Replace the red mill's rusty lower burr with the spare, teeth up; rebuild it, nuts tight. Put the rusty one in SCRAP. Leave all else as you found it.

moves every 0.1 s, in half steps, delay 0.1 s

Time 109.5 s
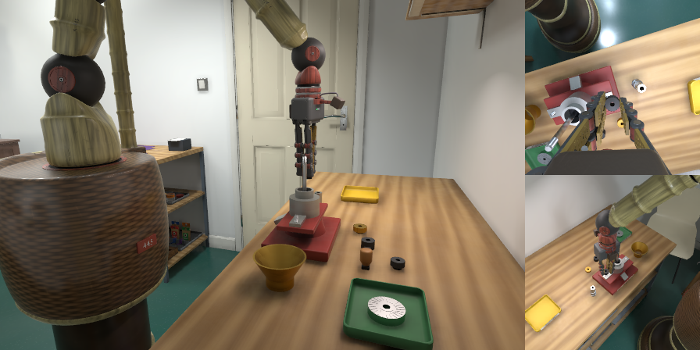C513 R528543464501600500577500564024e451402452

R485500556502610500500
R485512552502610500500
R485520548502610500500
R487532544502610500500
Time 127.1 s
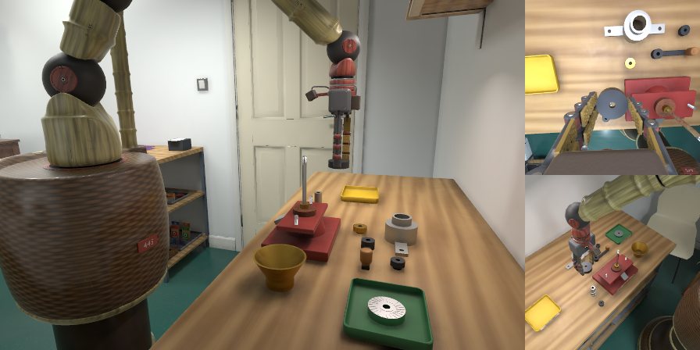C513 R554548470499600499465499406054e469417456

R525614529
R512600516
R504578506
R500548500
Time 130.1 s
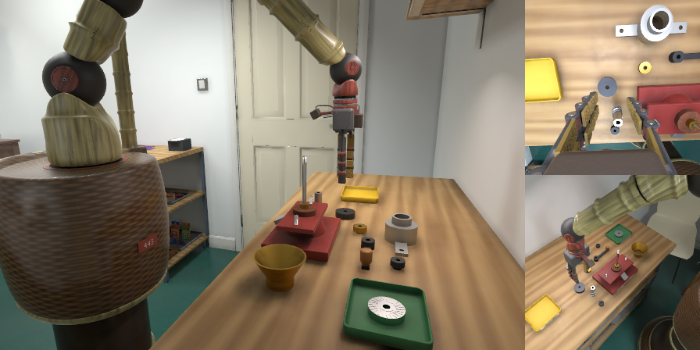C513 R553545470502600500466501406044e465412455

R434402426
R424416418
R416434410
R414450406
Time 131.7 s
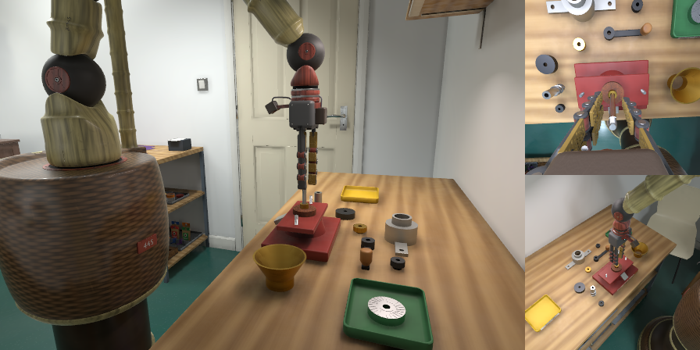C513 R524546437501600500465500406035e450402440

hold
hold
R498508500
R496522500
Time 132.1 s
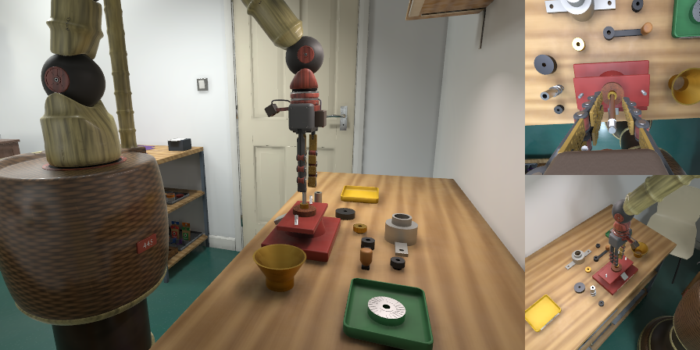C513 R524547436501600500465500406035e450402440

R496536500
R498540500
R498536500
R498526500502500500477
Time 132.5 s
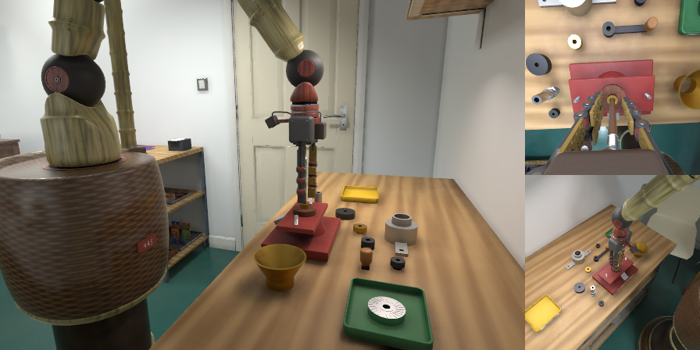C513 R524556437501600500465500406035e455407440

R498512500
R498504500
R496500500
hold
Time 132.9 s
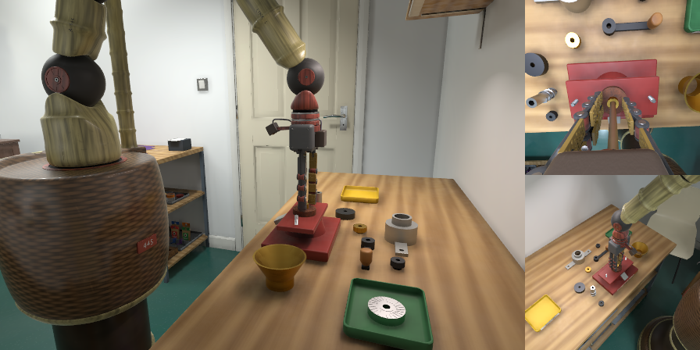C513 R524558437500600501465501406034e456408440

hold
hold
hold
hold
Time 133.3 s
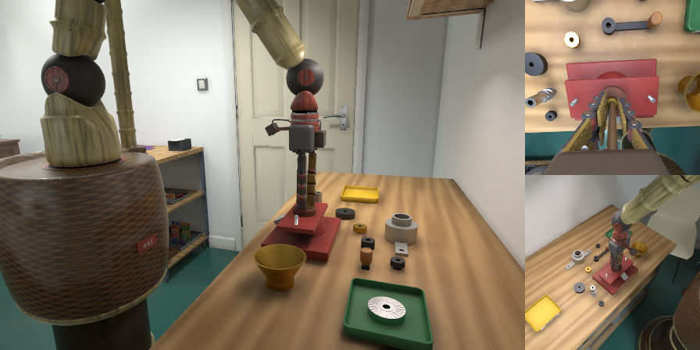C513 R524558437500600501465501406019e456408440

hold
R500492500
R500484500500500500490
R500460500
R498434500
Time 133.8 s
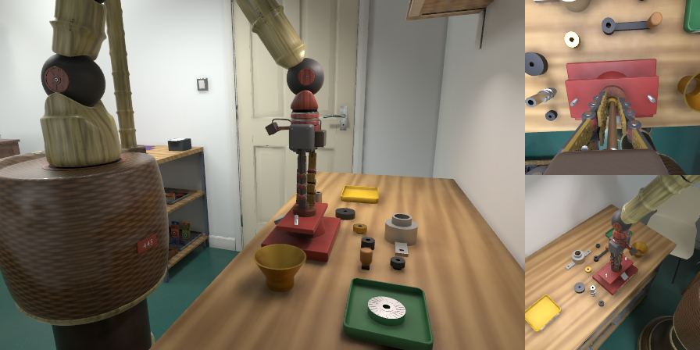C513 R524557437500600500465500406019e455407440

R498408500500500498500
R498392500
R498388500
R498392500
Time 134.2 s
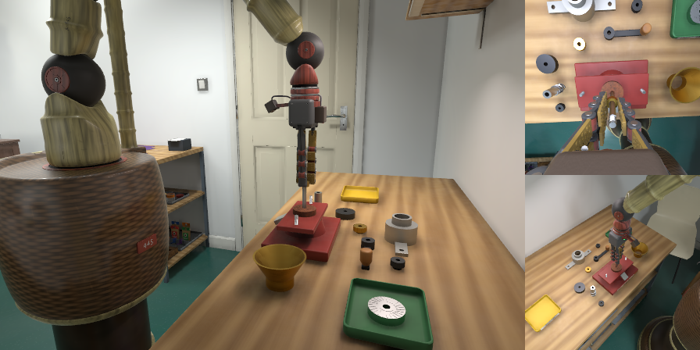C513 R523539437501600500466500406018e444397441

R498410500
R502432500
R514460506
R534482517
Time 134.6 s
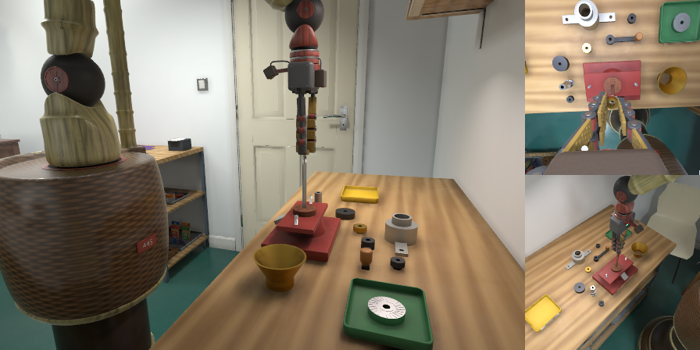C513 R524523437501600500466500406018e438393441

R561506533
R587524544
R601544552
R605556554
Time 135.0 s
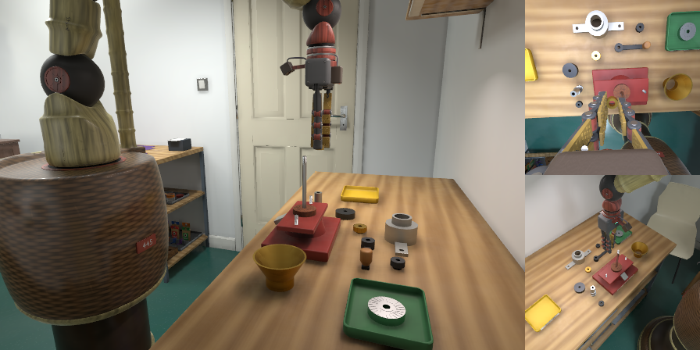C513 R538526444499600500465500406018e453401444

R601568554
R595574550
R585588546
R577596540
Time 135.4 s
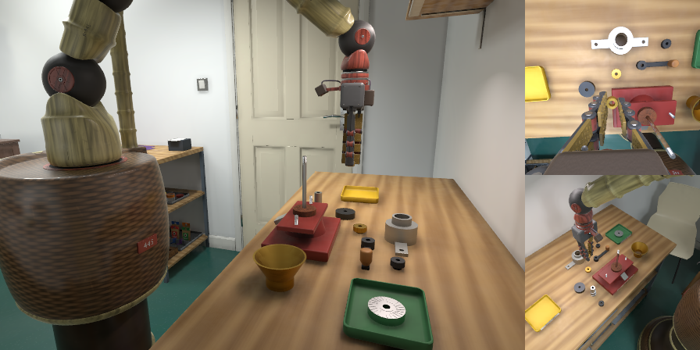C513 R561543456499600500466499406018e472418449

R563606533
R549610527
R530600517
R516580508
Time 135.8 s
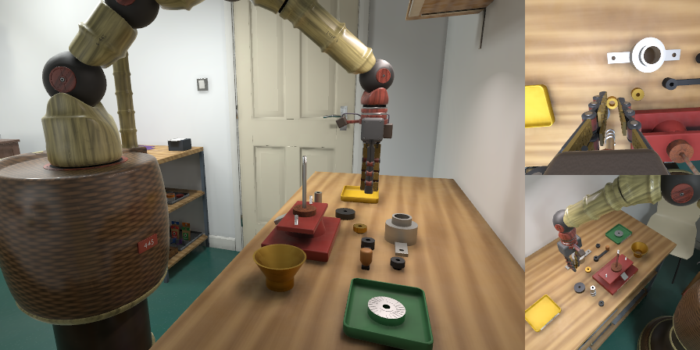C513 R572565462499600500465499406018e485437453

R506554502
R500534500
R498514500
hold
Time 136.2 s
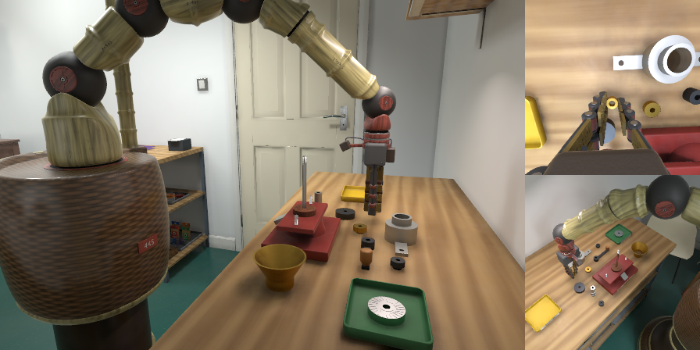C513 R573574463500600500466500406018e487443453

hold
hold
R498508498
R498520496
R496524496
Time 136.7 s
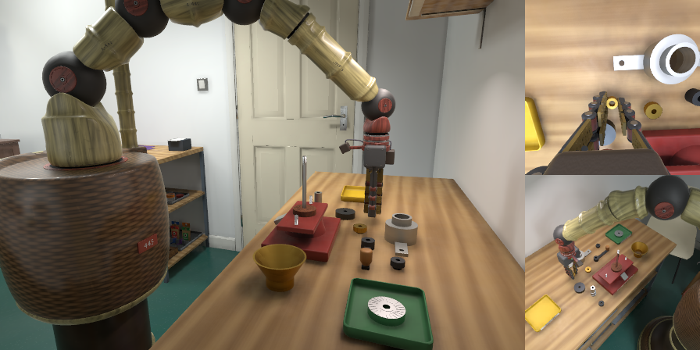C513 R573575463500600500466500406018e488445453

R496514498500500498517
R496504500
R496500500
hold
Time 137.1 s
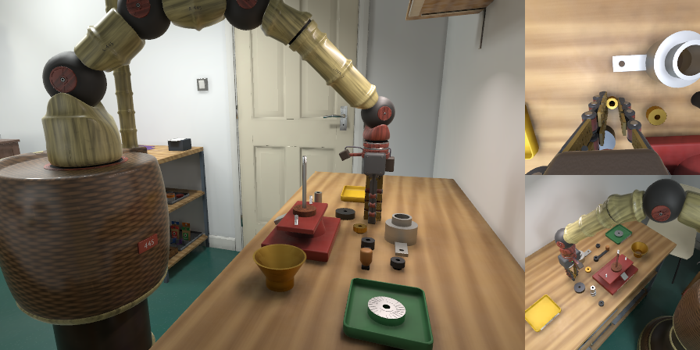C513 R573579463501600500465500406020e488446453

hold
hold
hold
hold
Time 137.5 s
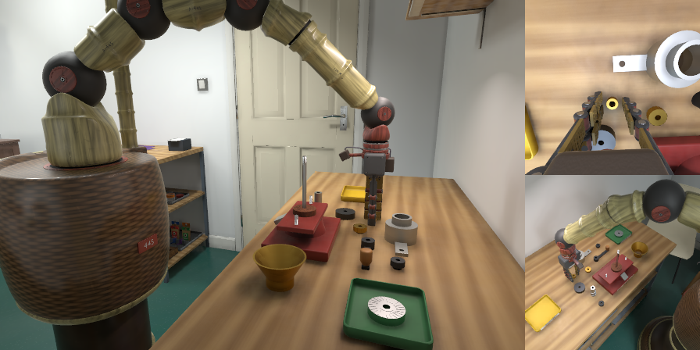C513 R573579463501600500465500406035e489446453

R496492498
R496486500
R496462500
R496434498500500500534
R492398494
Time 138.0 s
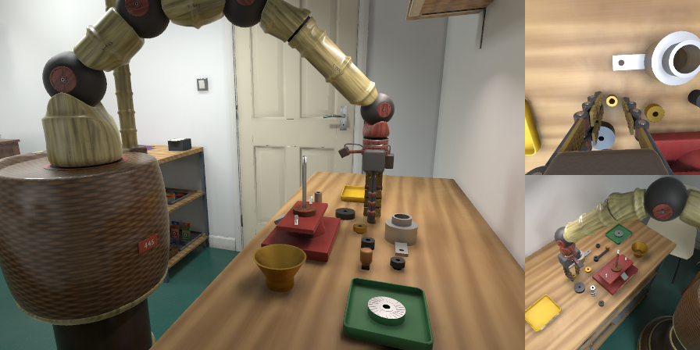C513 R573573463501600500466500406035e487441453

R478378490
R462368481
R445374471
R427386460
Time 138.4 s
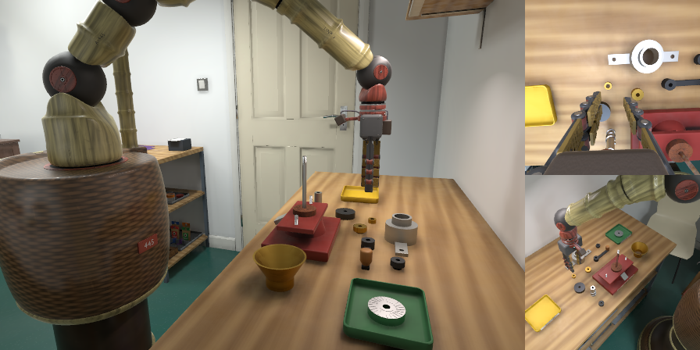C513 R567549459502600500466501406048e476423451

R413398454
R403410450
R395422446
R387436441
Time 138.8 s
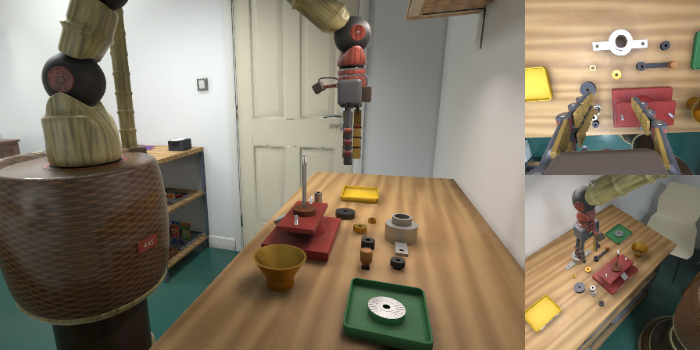C513 R548531450502600500466501406069e458405446

R387446441
R397462446
R413478454
R439496469
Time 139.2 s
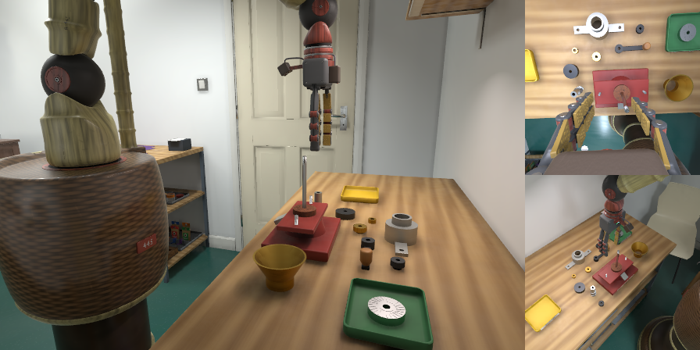C513 R528523439502600500466501406069e440394442

R462514479
R482540490
R492566496
R496588500
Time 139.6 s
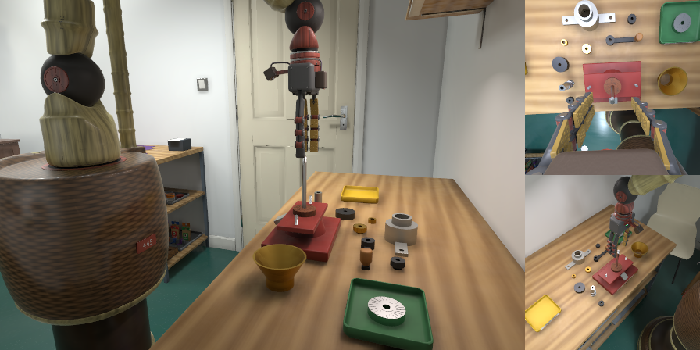C513 R524530436501600500465500406069e441395441

R496596500
R496582500
R496558500
R496528498
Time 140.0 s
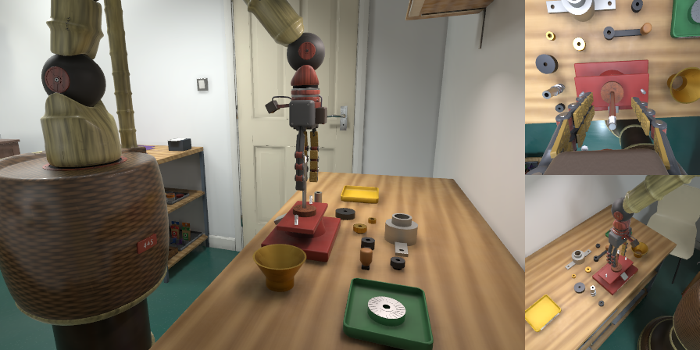C513 R524548437500600500465500406069e450403440

R494510498
hold
R498498500
hold
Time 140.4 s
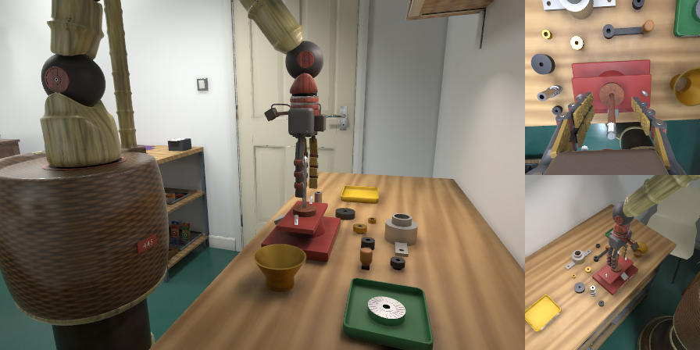C513 R523549436501600500465500406069e451403440

hold
hold
R498506500
R498520500
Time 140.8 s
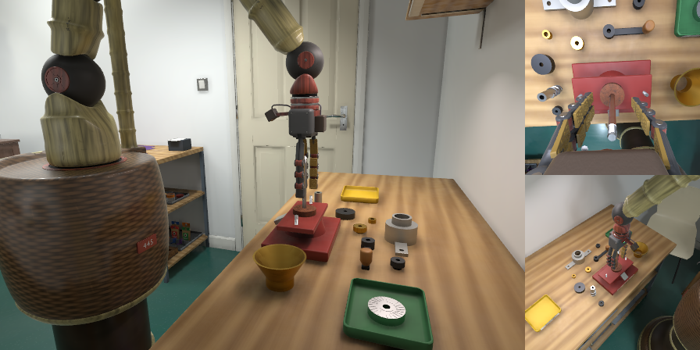C513 R524550437501600500465500406069e451404440

R498534500
R500540500
R498536500
R498526498500498500476
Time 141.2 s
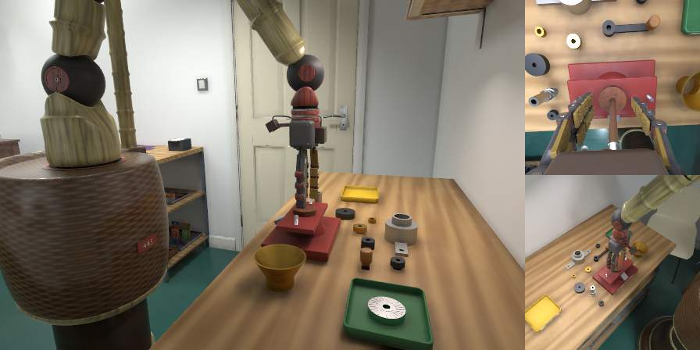C513 R524559437500600500466500406069e456408440

R496512498
R496504498
R498498500
R498498500
